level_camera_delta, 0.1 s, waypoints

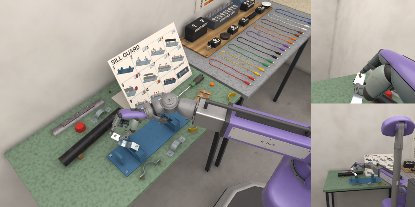R -161 756 510, -55 65 -52, -81 -56 16, 9, tips 15 26 122, 16 66 123, 7 33 70, -8 29 64, -17 31 56. Base. Camera 929, -2 75 66, 100 2 0

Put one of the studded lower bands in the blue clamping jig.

R506516520485521486491t503521493i502481495m500500500r500499500l500500501 B500500500
